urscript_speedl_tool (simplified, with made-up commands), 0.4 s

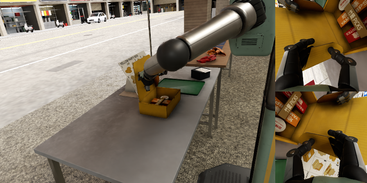R 92 407 1274, -78 54 -32, -52 -84 -15, 37, tips 0 -28 144, 23 27 147, 0 27 146, -23 25 146. L 3 415 1109, -16 55 82, 14 83 -54, 37, tips 0 28 144, 23 -26 146, 0 -26 146, -23 -26 146. Base. Camera 614, -4 39 92, 100 9 0

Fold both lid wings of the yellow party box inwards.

right: speedl(in_tool([-0.010, 0.026, -0.035, 0.37, 0.26, -0.24]), a=5)
right: rq_move(174)
right: set_thumb([0.000, -0.018, 0.004])
right: set_index([0.000, 0.009, 0.002])
right: set_middle([0.000, 0.007, 0.002])
right: set_ring([0.000, 0.011, 0.003])
left: speedl(in_tool([-0.011, -0.027, -0.036, -0.37, 0.27, 0.22]), a=5)
left: rq_move(187)
left: set_thumb([0.000, 0.008, 0.004])
left: set_index([0.000, 0.000, 0.000])
left: set_middle([0.000, -0.004, 0.000])
left: set_ring([0.000, -0.003, 0.000])
set_base([0.000, 0.000, 0.000])
